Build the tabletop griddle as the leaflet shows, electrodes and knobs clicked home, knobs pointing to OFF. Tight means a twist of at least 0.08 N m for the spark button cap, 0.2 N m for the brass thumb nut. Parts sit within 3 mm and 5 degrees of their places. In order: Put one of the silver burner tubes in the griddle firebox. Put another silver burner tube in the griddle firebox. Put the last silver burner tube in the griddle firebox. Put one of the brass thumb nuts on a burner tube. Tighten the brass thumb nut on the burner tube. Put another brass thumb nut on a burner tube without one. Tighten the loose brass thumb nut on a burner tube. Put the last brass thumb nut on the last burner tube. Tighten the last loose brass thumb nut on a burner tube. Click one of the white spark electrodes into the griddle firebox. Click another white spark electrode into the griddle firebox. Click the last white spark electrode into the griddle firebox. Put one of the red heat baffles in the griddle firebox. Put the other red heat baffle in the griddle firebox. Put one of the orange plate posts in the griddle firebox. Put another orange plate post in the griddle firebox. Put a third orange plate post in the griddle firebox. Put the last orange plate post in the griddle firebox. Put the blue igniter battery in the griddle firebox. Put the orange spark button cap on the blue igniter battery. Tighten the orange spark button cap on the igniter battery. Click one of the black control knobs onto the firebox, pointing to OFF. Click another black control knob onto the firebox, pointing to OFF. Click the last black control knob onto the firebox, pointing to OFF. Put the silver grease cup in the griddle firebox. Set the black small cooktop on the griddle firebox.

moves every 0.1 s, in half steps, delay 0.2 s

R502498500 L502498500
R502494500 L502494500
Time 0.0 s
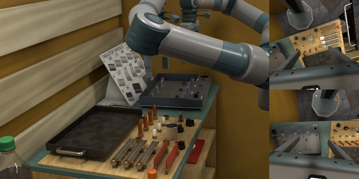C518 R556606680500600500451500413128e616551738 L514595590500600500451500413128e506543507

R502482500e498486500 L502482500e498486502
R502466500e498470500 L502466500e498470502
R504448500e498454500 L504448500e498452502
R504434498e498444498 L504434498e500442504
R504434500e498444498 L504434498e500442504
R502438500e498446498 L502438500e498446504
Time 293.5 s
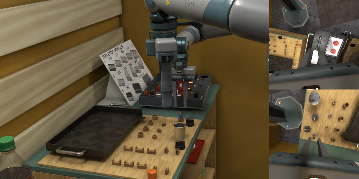C518 R539646634500600500404500527030e571578712 L515585477500600500504500400027e574529417

R502500502
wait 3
R502506500
R502514500
R502526500
R502534500
R502532500
R502524500
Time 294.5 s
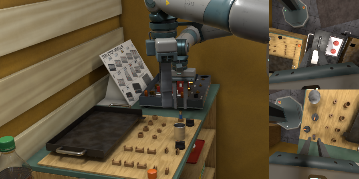C518 R539650634500600500404500527030e571580712 L515585477500600500504500400027e574529417

hold
hold
hold
hold
R502500500500500500470
hold
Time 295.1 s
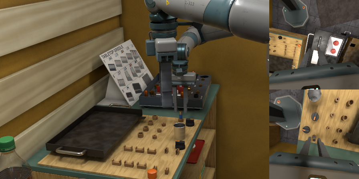C518 R539653634500600500404500527030e572581712 L515585477500600500504500400027e574529417

hold
R502498500
R502492500
R502480500
R502454500
R502422500
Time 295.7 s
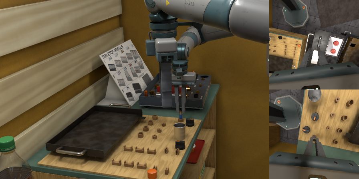C518 R539652634500600500404500527012e572581712 L515585478500600500504500400027e574529417

R507392511e497442514
R517368533
R534374568
R552398602
R571436631
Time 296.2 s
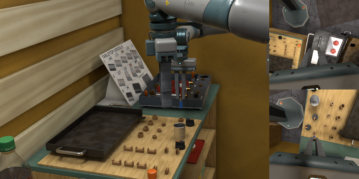C518 R541632638499600500404499527012e574570716 L515585477500600500504500400027e574529417

R582468646
R584494644
R579514630
R565530605
R548544578
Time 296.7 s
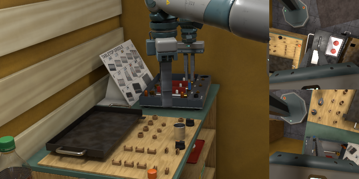C518 R556626664500600499404500527012e610556730 L515584478500600500504500400027e574529417

R532548550
R518542527
R509528511
hold
hold
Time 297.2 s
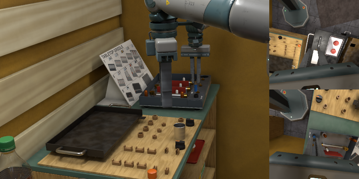C518 R562634675500600500404500527012e623551731 L515585478500600500504500400027e574529418

R502500498
hold
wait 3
R502500500
R502504498
R502508498
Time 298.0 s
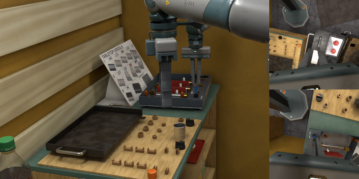C518 R562635675500600500404500527012e623551731 L515585478500600500504500400027e574529418

R502512498
R502514500
R504514500
R504514500
R502512500
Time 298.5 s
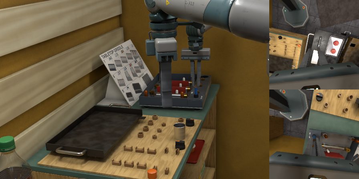C518 R562637675500600500404500527012e623552731 L515585478500600500504500400027e574529418

R502512500
R502512498
R502512498
R502514500
R502514500
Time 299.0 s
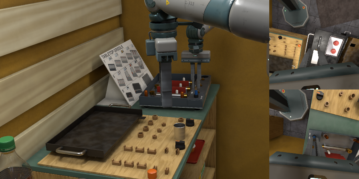C518 R562640675500600500404500527012e622552731 L515585478500600500504500400027e574529418

R502514500
R502512498
R502512498
R502512498
R502512500
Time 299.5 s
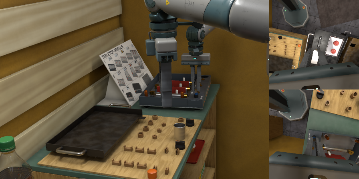C518 R562643675500600500404500527012e621553731 L515585478500600500504500400027e574529418

R502512500
R502514500
R502514500
R502514500
R502510500
